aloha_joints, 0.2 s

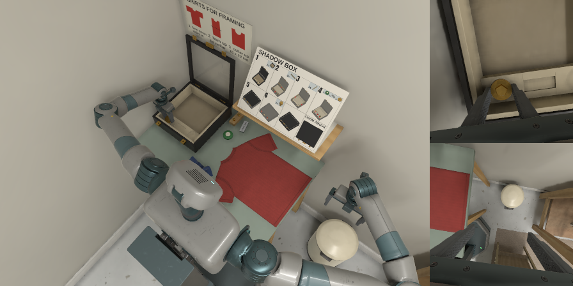R joints 79 69 -77 123 -92 95 -127, 480 -375 279, 0 0 -100, 1 -100 0, 128. L joints 43 78 -68 80 85 -65 1, 468 678 56, 0 0 -100, -1 -100 0, 50. Torso joints 824. Base. Camera -76 -301 1565, 33 37 -87, 63 -77 -9
[0.759, 1.363, -1.189, 1.402, 1.480, -1.132, 0.017, 0.39, 1.383, 1.200, -1.339, 2.150, -1.598, 1.657, -2.213, 1.00, 0.824, 0.000, 0.000, 0.000]

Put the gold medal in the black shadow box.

[0.755, 1.359, -1.190, 1.395, 1.479, -1.126, 0.015, 0.13, 1.383, 1.200, -1.339, 2.151, -1.599, 1.657, -2.213, 1.00, 0.824, 0.000, 0.000, 0.000]
